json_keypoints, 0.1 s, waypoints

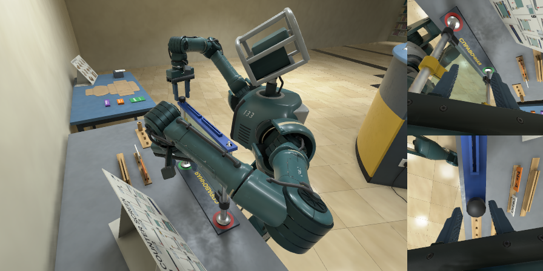R 360 -158 397, -1 0 -100, 83 55 -1, 46. L 357 243 340, -16 -40 -90, 94 -35 -1, 56. Base. Camera 340 710 721, -7 -85 -52, -100 9 0
{"right": {"points": [361.2, -158.3, 517.1, 331.9, -176.5, 397.4, 387.2, -139.9, 396.8]}, "left": {"points": [376.3, 290.5, 448.6, 393.2, 229.5, 339.8, 321.8, 256.1, 340.5]}, "base": [0.0, 0.0, 0.000]}

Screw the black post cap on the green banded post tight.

{"right": {"points": [362.0, -159.3, 516.3, 338.9, -184.1, 396.6, 382.2, -133.9, 396.1]}, "left": {"points": [375.3, 290.7, 448.6, 393.2, 230.2, 339.6, 321.5, 255.9, 340.3]}, "base": [-0.1, -0.1, 0.000]}
